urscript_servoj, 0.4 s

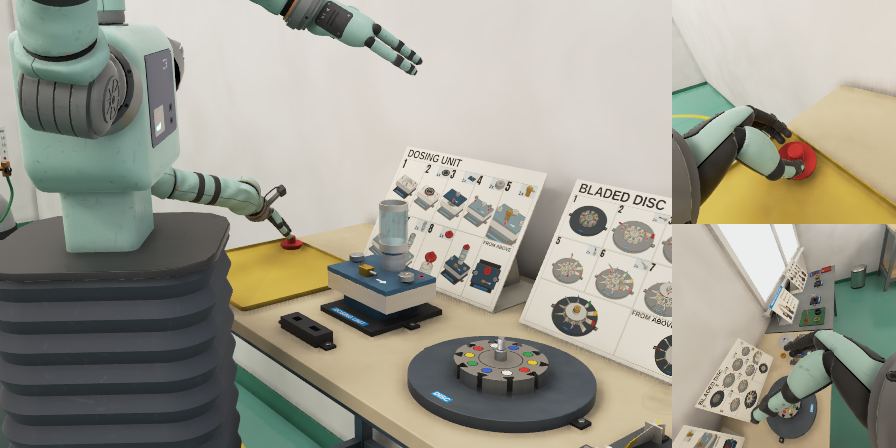R joints -10 147 37 137 -122 49 -4, 404 -145 546, 61 66 -43, 57 -75 -33, 81, tips 13 -10 103, 18 89 104, 3 90 105. L joints -24 34 24 77 9 -38 119, 208 707 41, 60 14 -79, 23 -97 0, 35, tips 13 -16 104, 20 -63 106, 5 -63 105. Torso joints 435. Base. Camera 325 -1212 610, 0 96 -27, 100 -1 -2
servoj([-0.1790, 2.5641, 0.6401, 2.3919, -2.1275, 0.8549, -0.0776]) # right
rq_move(0) # right
set_thumb([0.013, -0.010, 0.103]) # right
set_index([0.018, 0.089, 0.104]) # right
set_middle([0.003, 0.090, 0.105]) # right
servoj([-0.4200, 0.5953, 0.4164, 1.3502, 0.1616, -0.6601, 2.0793]) # left
rq_move(145) # left
set_thumb([0.013, -0.016, 0.104]) # left
set_index([0.020, -0.063, 0.106]) # left
set_middle([0.005, -0.063, 0.105]) # left
set_torso([0.435])
set_base([0.000, 0.000, 0.0000])

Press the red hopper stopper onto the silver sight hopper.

servoj([-0.1807, 2.5665, 0.6415, 2.3903, -2.1270, 0.8543, -0.0767]) # right
servoj([-0.3767, 0.5863, 0.4105, 1.2852, 0.1249, -0.6258, 2.0719]) # left
rq_move(189) # left
set_thumb([0.013, -0.021, 0.104]) # left
set_index([0.020, -0.053, 0.105]) # left
set_middle([0.006, -0.055, 0.105]) # left
